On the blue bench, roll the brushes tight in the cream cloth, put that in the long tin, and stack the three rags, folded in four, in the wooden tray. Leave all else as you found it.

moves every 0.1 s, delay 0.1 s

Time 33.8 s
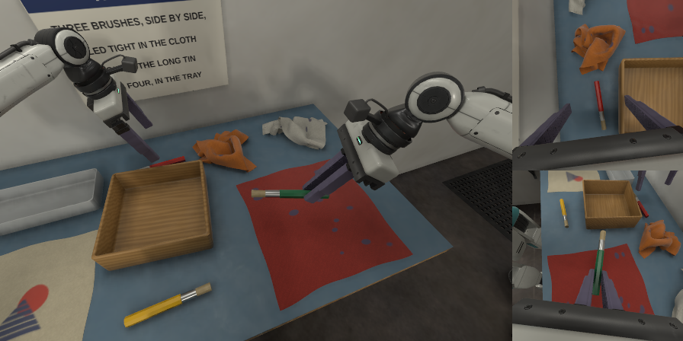C548 R528602323450587501502500600017e618554274 L428606372522596516538507408126e394548289 E500548

R500500500500500500497 L503514503497500499460
R500499500500500500497 L502514503497500499476
R500499500500500500497 L502514502497500499475
R500500500500500500497 L502514501
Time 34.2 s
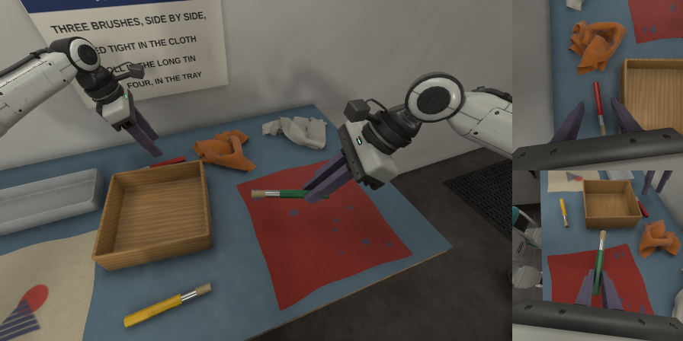C548 R528602323450587501502500600017e617554274 L430612373524597511538501408062e399550292 E500548

R500500500500500500497 L502514501499500500500
R500500500500500500497 L501514501
R500500500500500500497 L502514502
R500500500500500500497 L501515501
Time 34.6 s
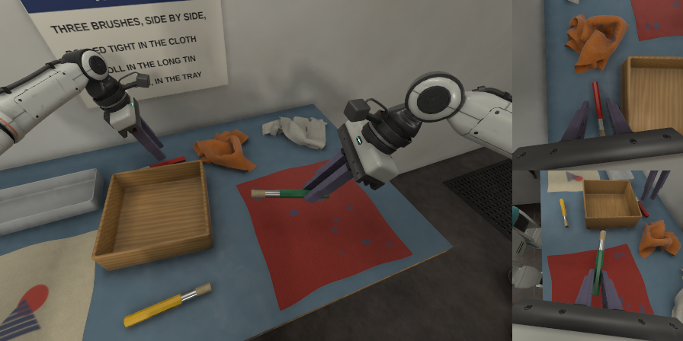C548 R527602323450587501502500600017e617554274 L431619374524597508538498408040e403552294 E500548

R500500500500500500497 L500515500
R500500500500500500497 L500514501
R500500500500500500497 L501514501500500500497
R500500500500500500497 L501515500
